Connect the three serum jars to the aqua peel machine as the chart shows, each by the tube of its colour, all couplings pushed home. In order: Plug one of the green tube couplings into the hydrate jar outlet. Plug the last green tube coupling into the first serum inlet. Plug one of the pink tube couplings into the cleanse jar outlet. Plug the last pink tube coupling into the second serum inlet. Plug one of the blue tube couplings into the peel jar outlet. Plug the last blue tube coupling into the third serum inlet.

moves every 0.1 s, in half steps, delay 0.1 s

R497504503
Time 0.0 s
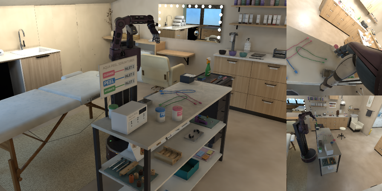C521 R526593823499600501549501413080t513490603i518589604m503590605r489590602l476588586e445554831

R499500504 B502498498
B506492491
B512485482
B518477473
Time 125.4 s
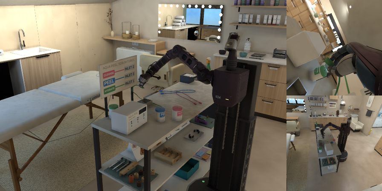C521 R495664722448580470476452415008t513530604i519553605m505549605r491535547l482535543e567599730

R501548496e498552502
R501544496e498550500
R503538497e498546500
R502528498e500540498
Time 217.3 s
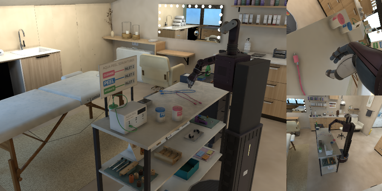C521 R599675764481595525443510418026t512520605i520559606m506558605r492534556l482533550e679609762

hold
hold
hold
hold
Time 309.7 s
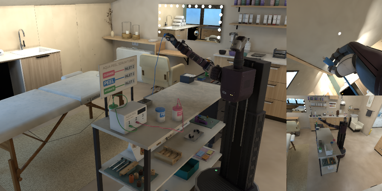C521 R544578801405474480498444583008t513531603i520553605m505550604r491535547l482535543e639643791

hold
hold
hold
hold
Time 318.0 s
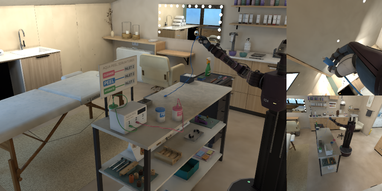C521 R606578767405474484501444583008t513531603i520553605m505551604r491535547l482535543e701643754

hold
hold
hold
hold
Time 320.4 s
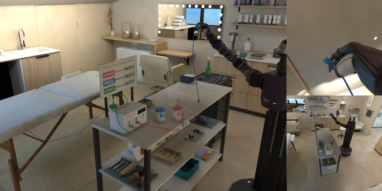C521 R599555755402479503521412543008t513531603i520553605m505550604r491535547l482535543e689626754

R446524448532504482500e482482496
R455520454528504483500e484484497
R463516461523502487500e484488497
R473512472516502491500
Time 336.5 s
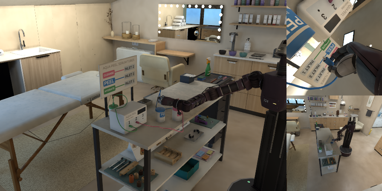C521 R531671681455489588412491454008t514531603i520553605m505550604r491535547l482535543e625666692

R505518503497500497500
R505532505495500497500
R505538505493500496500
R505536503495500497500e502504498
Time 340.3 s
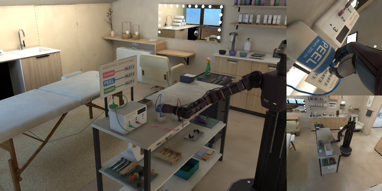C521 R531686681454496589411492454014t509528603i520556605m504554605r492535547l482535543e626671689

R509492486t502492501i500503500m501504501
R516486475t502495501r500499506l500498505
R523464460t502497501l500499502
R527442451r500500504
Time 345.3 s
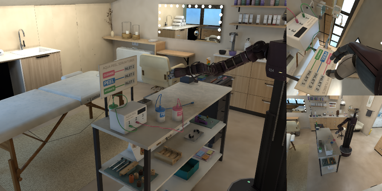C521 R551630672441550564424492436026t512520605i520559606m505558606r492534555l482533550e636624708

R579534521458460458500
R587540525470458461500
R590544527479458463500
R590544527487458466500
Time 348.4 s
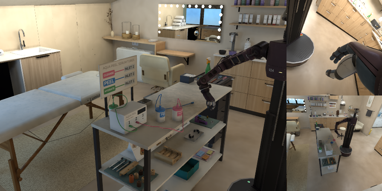C521 R623693692500600501549501413026t512520605i520559606m505558606r492534555l482533550e661620737

B499494500
B498486500
B497477499
B495468499
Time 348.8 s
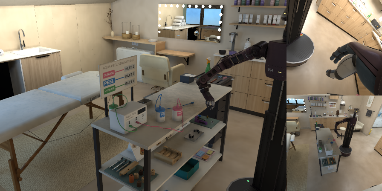C521 R621693696500600501549501413026t512520605i520559606m505558606r492534555l482533550e659620742

B494461499
B493454499
B493450499
B492447499
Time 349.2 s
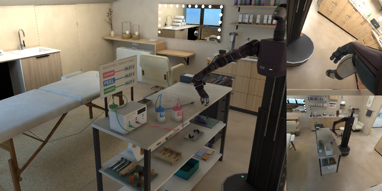C521 R614693715500600501549501413026t512520605i520559606m505558606r492534555l482533550e652620760

B492446499
B492445499
B492446498
B492450498
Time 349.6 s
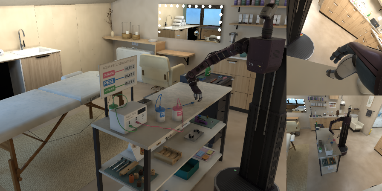C521 R605693738500600500548500412026t512520605i520559606m505558606r492534555l482533550e644620782

B493455499
B494460499
B495467499
B496475500
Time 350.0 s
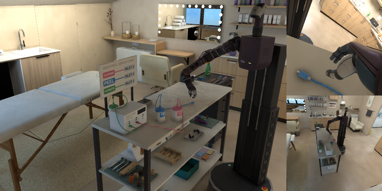C521 R598693755500600500548500412026t512520605i520559606m505558606r492534555l482533550e637620799

B497483500
B499492500
hold
hold
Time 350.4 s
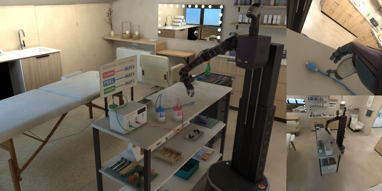C521 R597693758500600501548501412026t512520605i520559606m505558606r492534555l482533550e636620803

hold
hold
hold
hold
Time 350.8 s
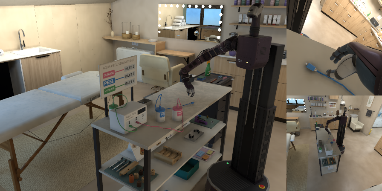C521 R597693759500600500548500412026t512520605i520559606m505558606r492534555l482533550e636620803

hold
R506514501
R511532506
R518554512
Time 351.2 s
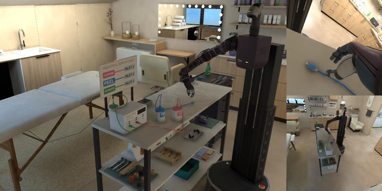C521 R598696759500600500548500412026t512520605i520559606m505558606r492534555l482533550e636621803

R520566512
R518566510
R509554504500498500500
R506538501
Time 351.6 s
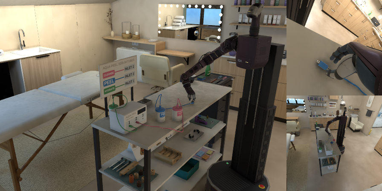C521 R601709762500600500548500412026t512520605i520559606m505558606r492534555l482533550e639629799

R500524498500500500500
hold
R500504498
R502500498
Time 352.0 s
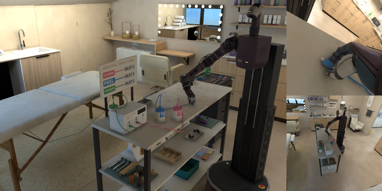C521 R601712762500600500548500412026t512520605i520559606m505558606r492534555l482533550e638631797

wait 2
Rt500502500i500498500m500498500
hold
R500500498t500506500i500494500m500494500
Rt500506500i500494500m500494500
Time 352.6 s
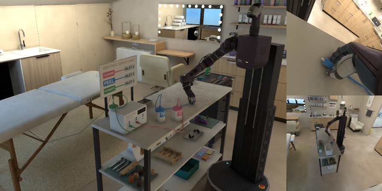C521 R601712762500600500548500412021t512522605i520556606m505556606r492534555l482533550e639631797

R500500498t500506500i500494500m500494500
Rt500506500i499494500m500494500
Rt500506500i499494500m500494500
Rt500502499i500499499m500494499
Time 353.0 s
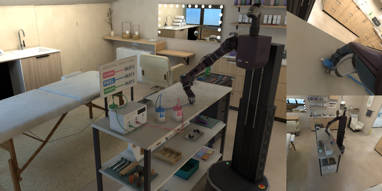C521 R601712762500600500548500412010t512527606i520551606m505549606r492534555l482533550e639631797

Rt501507498i500496499m500498499
Rt501515495i499493497m500495497r500500498l500500499
Rt502522492i498490496m499493495l501500498
Rt502523491i498489496m499491495r500500497
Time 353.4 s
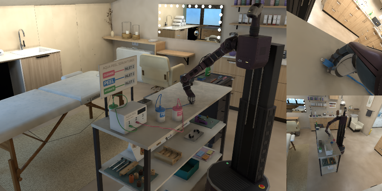C521 R601712762500600500548500412008t512528605i520550606m506548605r492534554l482533549e639631797

Rl501500498
Rr500500498l500500498
Rt503521492i497489496r500500498l500500498
hold
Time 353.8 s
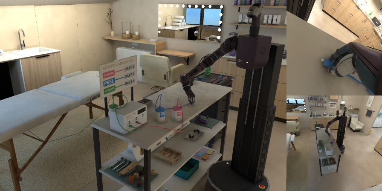C521 R601712762500600500548500412008t512528605i521549606m505548605r492534552l482533547e639631797

Rr500500498l500500498
hold
R500496498r500500498l500501498
R500490498
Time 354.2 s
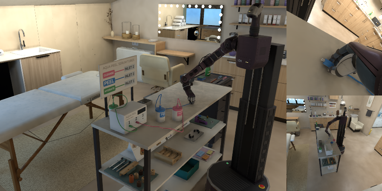C521 R601712762500600500548500412008t512528605i520550606m505548605r492533550l482533545e639631797

R500476498
R500462498r500501499l500501499
R500450500
R500448498
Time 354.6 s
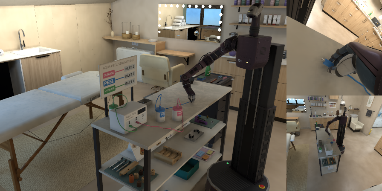C521 R601705762500600500548500412008t512528605i520550606m505548605r492534548l482535544e639626800

R502464498
Rr500501499l500500499
R500496498
hold
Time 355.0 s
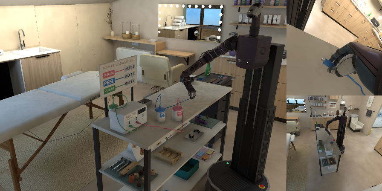C521 R601701762500600500548500412008t512528605i520550606m505548605r492535547l482535543e639623803

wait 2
R497492497502506500500
R491480494504516499500
R482464488509528498500
R475450484511540496500
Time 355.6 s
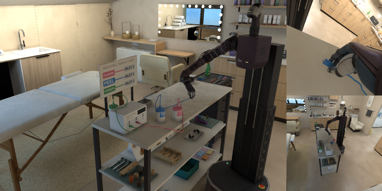C521 R600698761501600502542502409008t512528605i520550606m505548605r492535547l482535543e638621804

R467436483515552495500
R463426482518560494500e477432522
R459422479518564492500
R461422480518564492500
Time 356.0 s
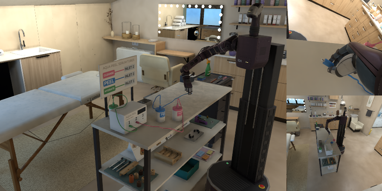C521 R593685759507599512508511401008t512528605i520550606m505548605r492535547l482535543e634608808

R465424480518564492500
R471426482516566491500
R481434484513566488500
R492440488509564488500
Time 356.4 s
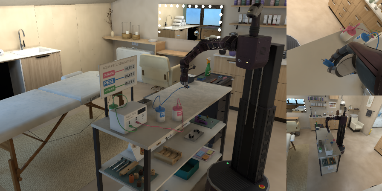C521 R586669755521596517461525411008t512528605i520550606m505548605r492535547l482535543e630596809

R501446494507564485500
R507450497506564483500
R509454496505560485500
R509462496505552487500
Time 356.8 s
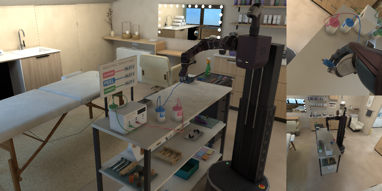C521 R587660754536593510434532432008t512528605i520550606m505548605r492535547l482535543e634599811

R507472495504538491500
R505482497504526493500
R503490497
R500496498500504498500
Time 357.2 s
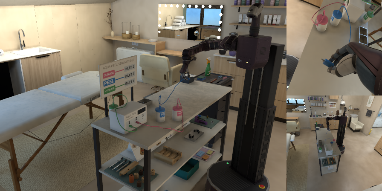C521 R589655754543590503422538451008t512528605i520550606m505548605r492535547l482535543e635600811

hold
hold
hold
hold
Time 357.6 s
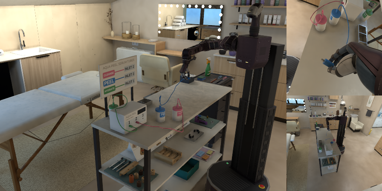C521 R589655754543590502422538451008t512528605i520550606m505548605r492535547l482535543e635600811

hold
hold
hold
B502501499
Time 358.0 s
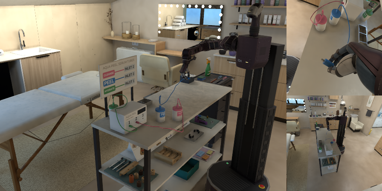C521 R589655754543590502422538451008t512528605i520550606m505548605r492535547l482535543e635600811

B506505497
B513510493
B521515489
B528521484
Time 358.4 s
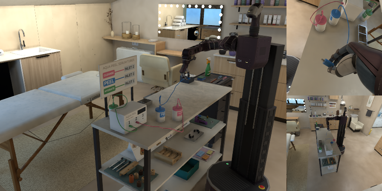C521 R588654752543590501421538452008t512528605i520550606m505548605r492535547l482535543e635600807

B534525481
B540529478
B545532476
B549536474
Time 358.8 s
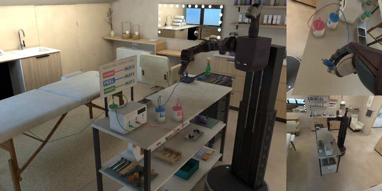C521 R582654740543590499418538457008t512528605i520550606m505548605r492535547l482535543e632600792

B553538472
B555539470
B558541469
B558541469
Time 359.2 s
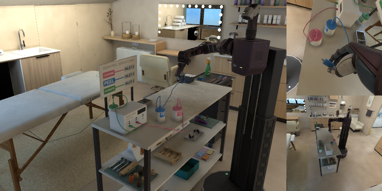C521 R573654725543590495415538464008t512528605i520550606m505548605r492535547l482535543e627600772

B557540469
B555539470
B553538471
B552537472
